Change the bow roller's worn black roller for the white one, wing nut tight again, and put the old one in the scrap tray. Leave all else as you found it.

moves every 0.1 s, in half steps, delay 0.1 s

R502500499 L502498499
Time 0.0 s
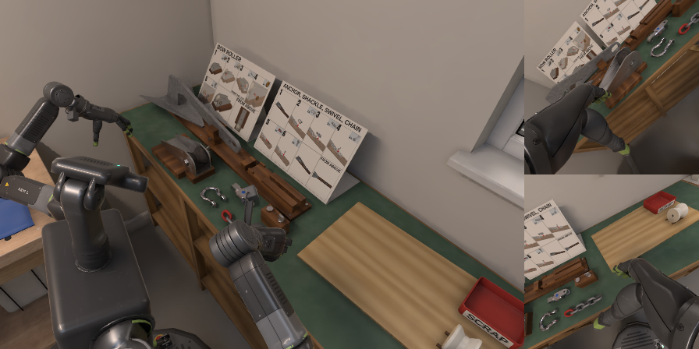C542 R501672389475567570595532502096t515488623i521606624m504606625r487607622l472604602e523665292 L372684499500600500412500452096t515512623i521394624m504394625r487393622l472396602e312675435

R500494498 L500492498e497488495
R499480498e497490503 L500480498e492470492
R499462498e491478504 L499464498e488450489
R499450496500500498500e489466502 L499452498502500499500e485438492
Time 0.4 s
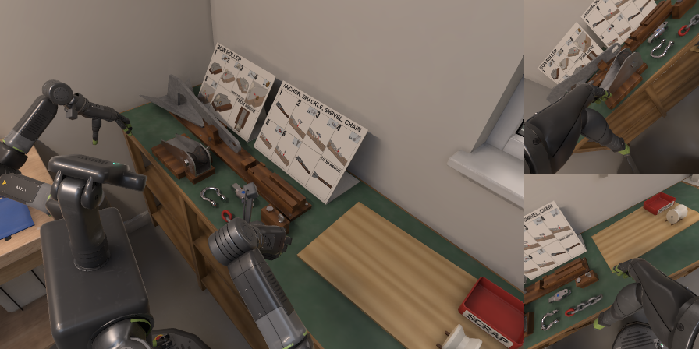C542 R501668389475567570595532502096t515488623i521606624m504606625r487607622l472604602e522663293 L372681499501600500412501452096t515512623i521394624m504394625r487393622l472396602e311670434

R501442496e487458501 L499442498e487430495
R500446498e488458499 L500444498e488434497
R504452501e488458497 L504450499e490440500
R504456501e489460495 L504456499e491444502
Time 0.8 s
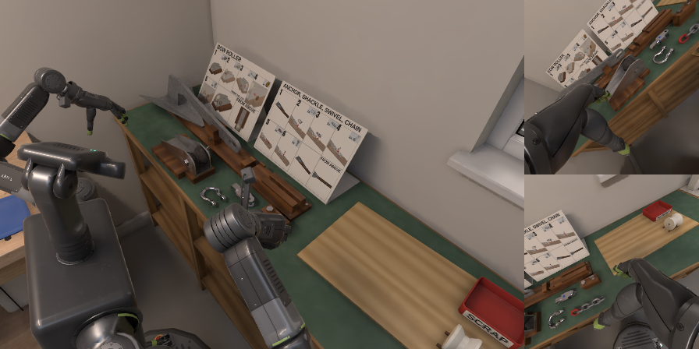C542 R500656389476567570595531502096t515488623i521606624m504606625r487607622l472604602e519654293 L371670499501600501412502452096t515512623i521394624m504394625r487393622l472396602e309656434

R504458501e489460495 L504456499e492444500
R504460499e489462495 L504458499e492446500
R504458499e491460496 L504454499e494442501
R504460499e490464498 L504458499500500502500e494444501
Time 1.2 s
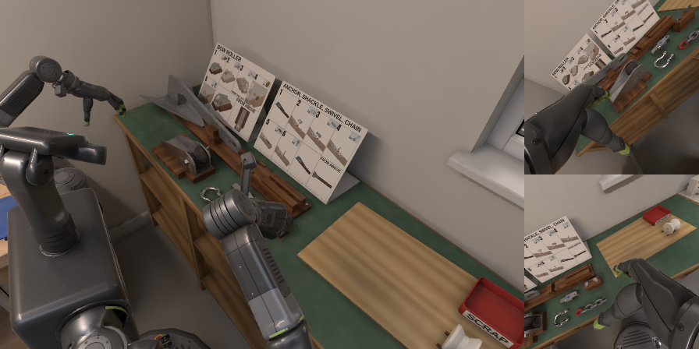C542 R501648389476567570595531502096t515488623i521606624m504606625r487607622l472604602e517645292 L371661499501600501412501452096t515512623i521394624m504394625r487393622l472396602e307645433

R504466499500500502500e492466498 L504460501e494444501
R506474501e493470496 L504470501e492448498
L504482501e495460495
L504494499e499484498
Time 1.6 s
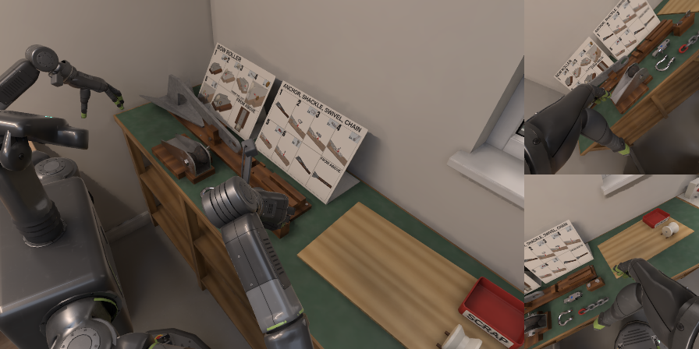C542 R501642389476567570595532502096t515488623i521606624m504606625r487607622l472604602e516640291 L372655499500600501412501452096t515512623i521394624m504394625r487393622l472396602e305634433

hold
R504496499 L504496499500500500500
hold
hold
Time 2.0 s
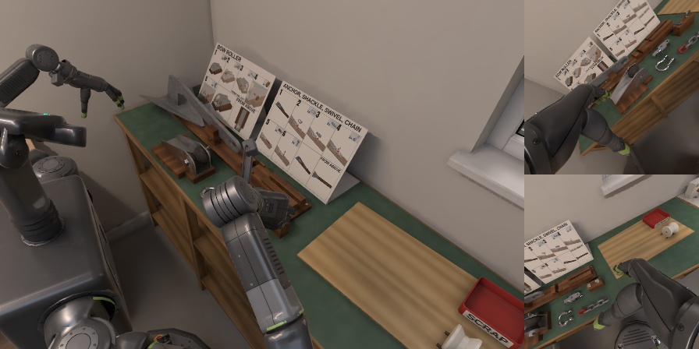C542 R501642389476567570595532502096t515488623i521606624m504606625r487607622l472604602e516640291 L372655499500600500412500452096t515512623i521394624m504394625r487393622l472396602e305634433

hold
Rr500497501
Ri501500500m501500500r500476499l501488505
Ri502500500m502500500r501442481l504457504
Ri502500500r502440455l507437480
Rr503462450l506450456
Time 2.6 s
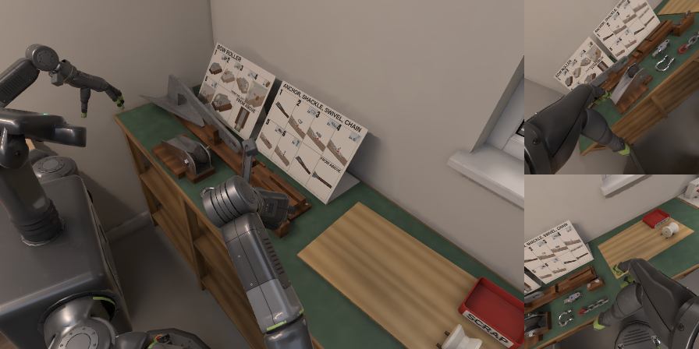C542 R501642389476567570595532502096t515488623i523605624m506606625r488550603l476560605e516640291 L372655499500600500412500452096t515512623i521394624m504394625r487393622l472396602e305634433

Rl503478458
Rr501499489l500498476
Rr500500498l500501494
Rr500501496l500501496
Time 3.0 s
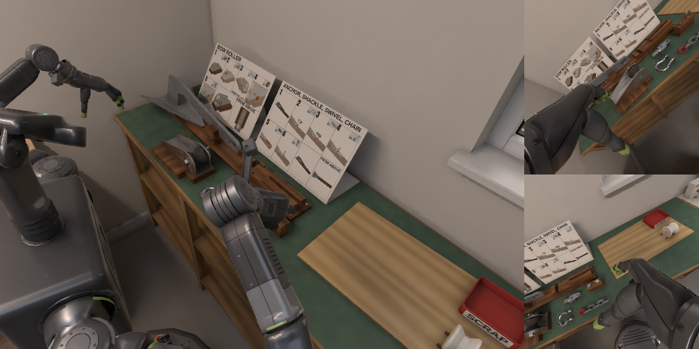C542 R501642389476567570595532502096t515488623i523606624m506606625r490540570l478538562e516640291 L372655499500600500412501452096t515512623i521394624m504394625r487393622l472396602e305634433

R500500500501500504500
R493504504502498509500
R484508508503494515500e499502504
R472512512503492523500e500502500
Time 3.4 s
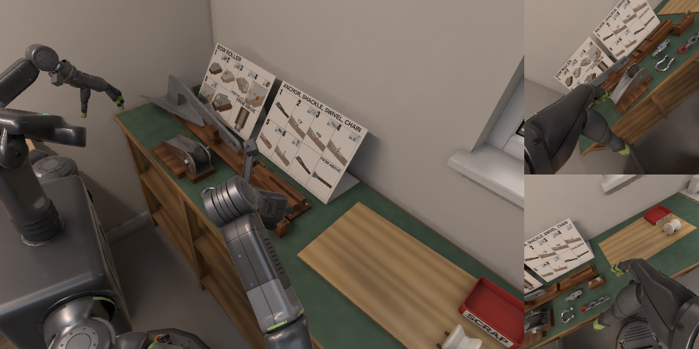C542 R499643390471565570593537504096t515488623i523606624m506606625r490541567l478539560e516641291 L372655499500600500412500452096t515512623i521394624m504394625r487393622l472396602e305634433

R463514516505492532500e500502502
R452514519507490541500e501510504
R444510519507490549500e501512504
R438504520507490557500e501512502
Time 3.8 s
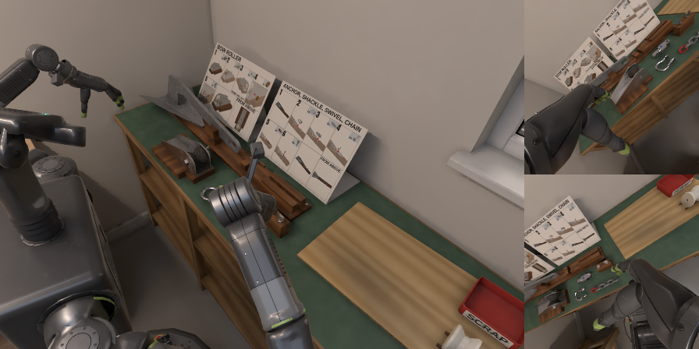C542 R490645394453554570582557511096t515488623i523606624m506606625r490541567l478539560e516641292 L372655499500600501412501452096t515512623i521394624m504394625r487393622l472396602e305634433

R433496521507492565500e501510504
R431488520507494574500e500512500
R434474519507498582500e500516502
R442462519504502592500e500520502
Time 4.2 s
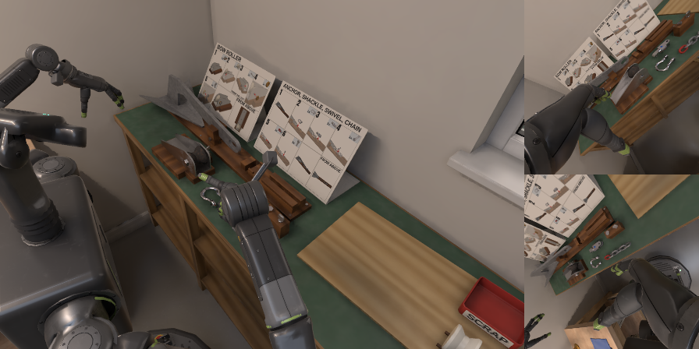C542 R474643398432522569546587518096t515488623i523606624m506606625r490541567l478539560e516644292 L372655499500600500412501452096t515512623i521394624m504394625r487393622l472396602e306634433

R454454522501506599500e500520502
R473442524498510602500e499518504
R495436528492514607500e499520504
R517438533489518613500e499520504
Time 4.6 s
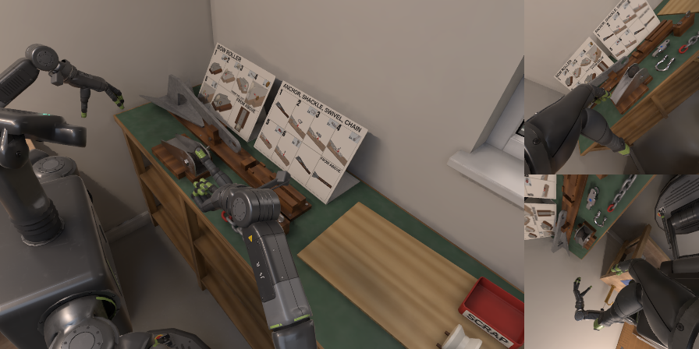C542 R466629404441469575471594516096t515488623i523606624m506606625r490541567l478539560e516648293 L372655499500600500412500452096t515512623i521394624m504394625r487393622l472396602e306635433

R542442537487522614500e498518501
R566456541482524617500e498522501
R588472544477528618500e497522503
R602498545472530617500e498524501
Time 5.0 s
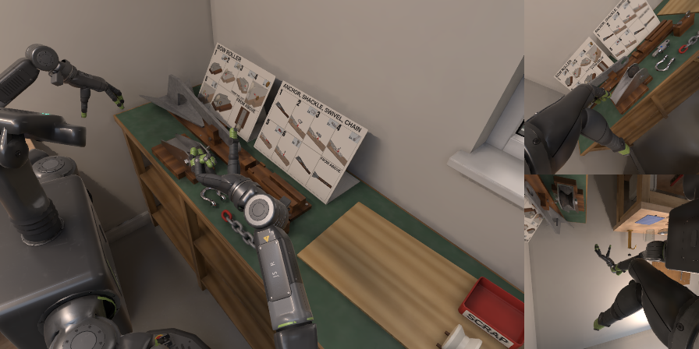C542 R479618413491450586413546518096t515488623i523606624m506606625r490541567l478539560e515652293 L372655499500600500412500452096t515512623i521394624m504394625r487393622l472396602e305634433

R613522544470530614500e498522501
R616548541467532611500
R611572533464532605500
R601590525465532603500
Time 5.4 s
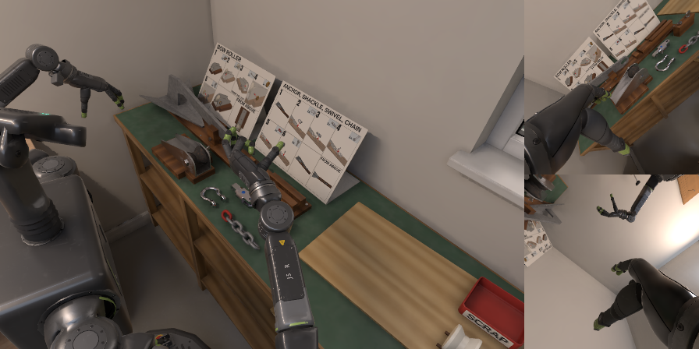C542 R501626421535478591406486533096t515488623i523606624m506606625r490541567l478539560e515654294 L372655499500600500412500452096t515512623i521394624m504394625r487393622l472396602e305634433

R589606515464532596500
R573612505464530590500e497516503
R558614498464528582500e498516501
R543616492465526576500e498516501
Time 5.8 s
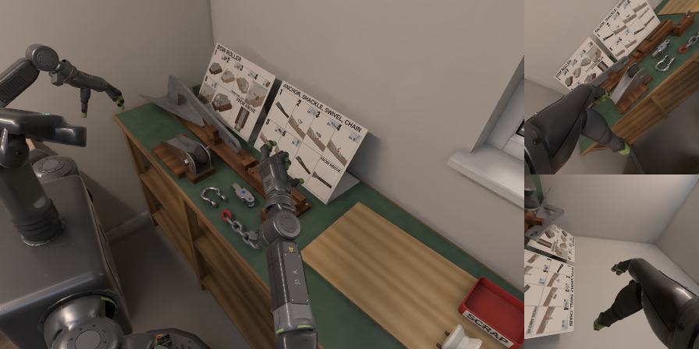C542 R519653423550537578446443562096t515488623i523606624m506606625r490541567l478539560e514659294 L372655499500600501412501452096t515512623i521394624m504394625r487393622l472396602e306634433

R530608487467522568500e498512501
R519596482469520558500e498510501
R509584480472518549500e498508501
R502568482478514540500e498508501
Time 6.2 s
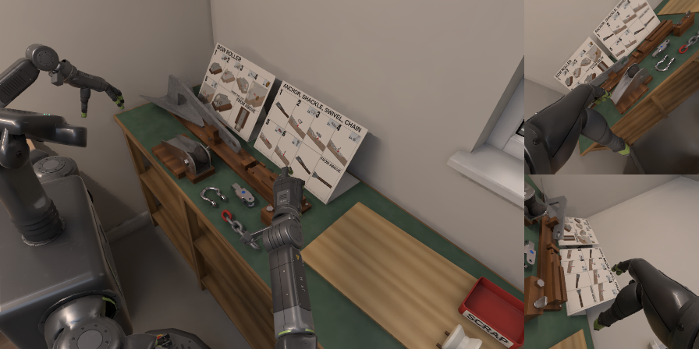C542 R523673420538569561479442579096t515488623i523606624m506606625r490541567l478539560e514661294 L372655499500600500412500452096t515512623i521394624m504394625r487393622l472396602e306634433

R500554484482512533500
R499540487486508523500
R500526492490506516500
hold
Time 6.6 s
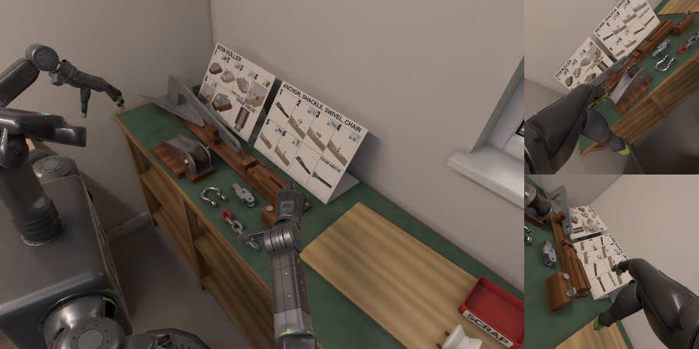C542 R522684416526583549498450586096t515488623i523606624m506606625r490541567l478539560e513662294 L372655499500600500412500452096t515512623i521394624m504394625r487393622l472396602e305634433

R502502499
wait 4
R502498499
R505498497
hold
hold
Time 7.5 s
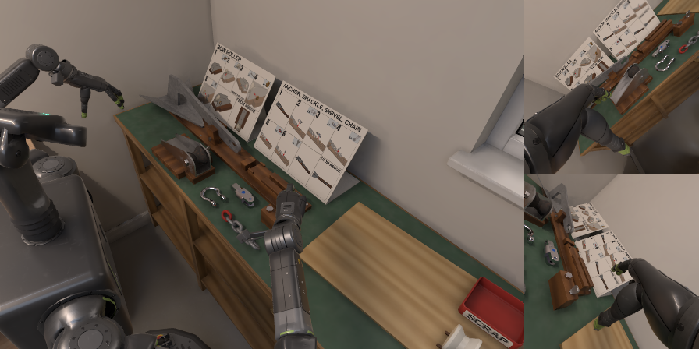C542 R522685416525584549499450587096t515488623i523606624m506606625r490541567l478539560e514662294 L372655499500600500412500452096t515512623i521394624m504394625r487393622l472396602e305634433

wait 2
L504498501
L509498504
L518500511501502502500
L527502517501504504500e513500530
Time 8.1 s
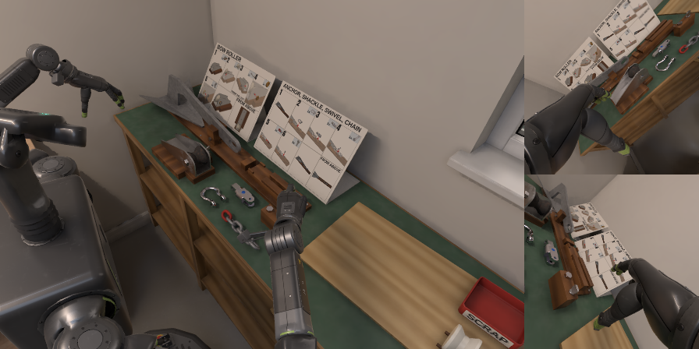C542 R522685416525584549499450587096t515488623i523606624m506606625r490541567l478539560e514662294 L373655500500600500412500452096t515512623i521394624m504394625r487393622l472396602e306634435

L536504523501504504500e519506542
L544506529503504505500e525504549
L554506532505506505500e532500555
L564508534505508505500e537506560
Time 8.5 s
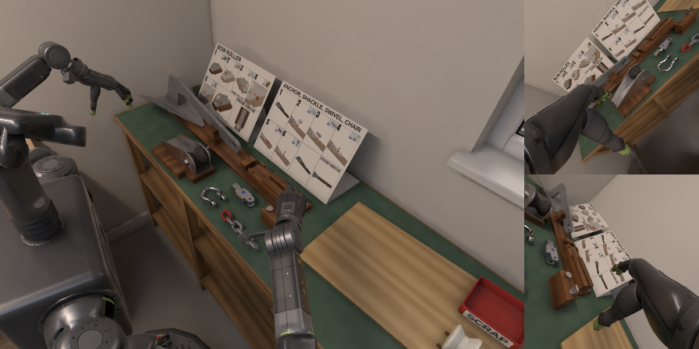C542 R522685416525584549499450587096t515488623i523606624m506606625r490541567l478539560e514662294 L380656505497600502411498455096t515512623i521394624m504394625r487393622l472396602e311634444

L573510536505508505500e546504567
L586512537504508507500e553506571
L596514536506510508500e564510575
L607516532507512506500e572514575
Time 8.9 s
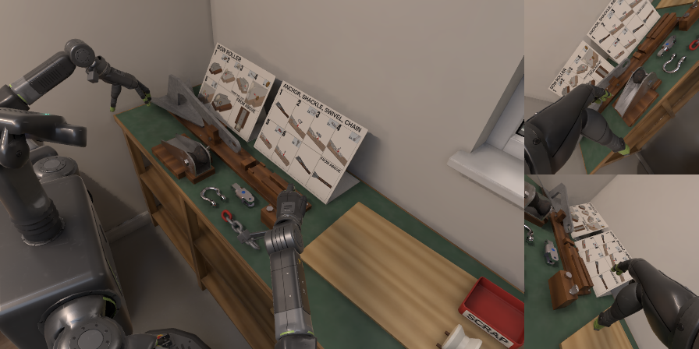C542 R522685416525584549499450587096t515488623i523606624m506606625r490541567l478539560e514662294 L395659513493600505408495460096t515512623i521394624m504394625r487393622l472396602e322636459

L615518526507510506500e578516570
L623522520507510504500
L631522513509512504500
L639524505507512504500
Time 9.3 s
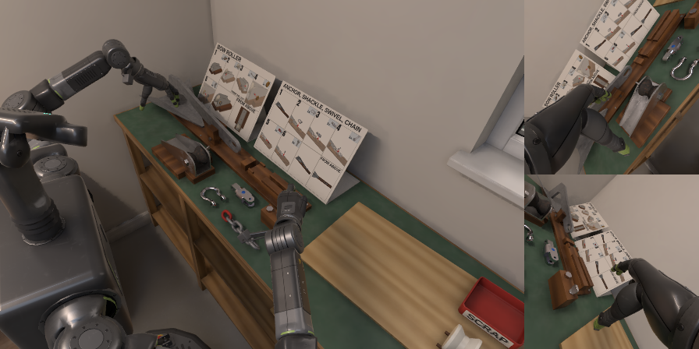C542 R522685416525584549499450587096t515488623i523606624m506606625r490541567l478539560e514662294 L419663519490599510406493467096t515512623i521394624m504394625r487393622l472396602e341639473

L641526495508512502500
L646530482508512502500
L649528472508512500500
L647528462508512500500
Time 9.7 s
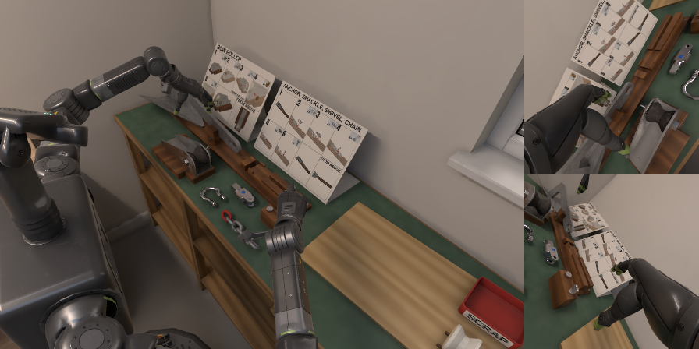C542 R523685416525584548499450587096t515488623i523606624m506606625r490541567l478539560e514662294 L449669518488598516403492475096t515512623i521394624m504394625r487393622l472396602e365644482

L644528451507512498500
L642528440507512498500e621534503
L634526432507512498500
L626526424505512497500
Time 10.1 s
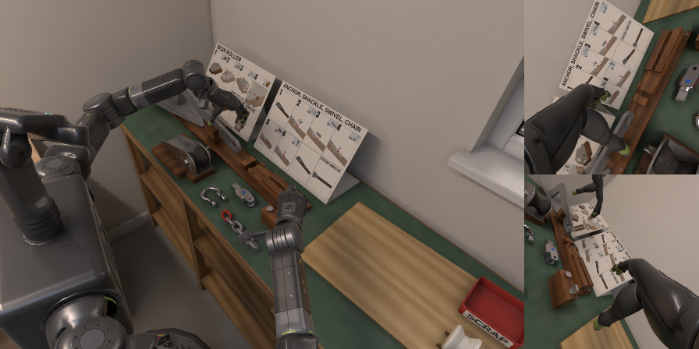C542 R523685416525584548499450587096t515488623i523606624m506606625r490541567l478539560e513662294 L479676508490597520402494483096t515512623i521394624m504394625r487393622l472396602e389651483

L616524419505510497500e600528479
L609522415505510495500e599530473
L597520416503510495500e588526470
L588516417503510495500e580522466
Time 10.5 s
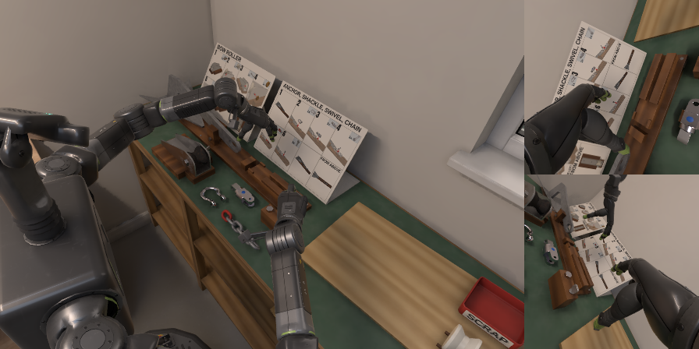C542 R523685416525584548499450587096t515488623i523606624m506606625r490541567l478539560e514662294 L503681492494597524401496490096t515512623i521394624m504394625r487393622l472396602e409656478

L575512421503508497500e570520466
L564510425503506497500e562518466
L553510433501506496500e553516468
L545508443e544512472
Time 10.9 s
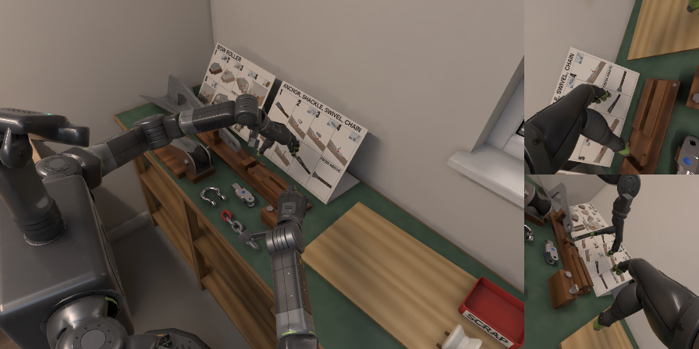C542 R523685416525584549499450587096t515488623i523606624m506606625r490541567l478539560e513662294 L518684476497597526400498495096t515512623i521394624m504394625r487393622l472396602e422659471

L534504453500504498500e535510476
L524502463
L514500475500502498500
L505500487500502498500
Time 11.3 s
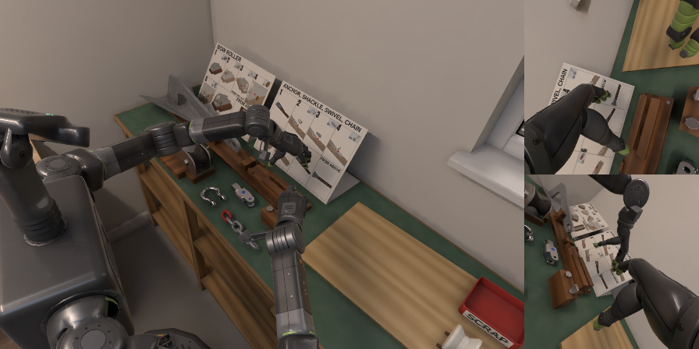C542 R523685416525584549499450587096t515488623i523606624m506606625r490541567l478539560e514662294 L524685468499597526400499498096t515512623i521394624m504394625r487393622l472396602e427661467

hold
hold
hold
hold
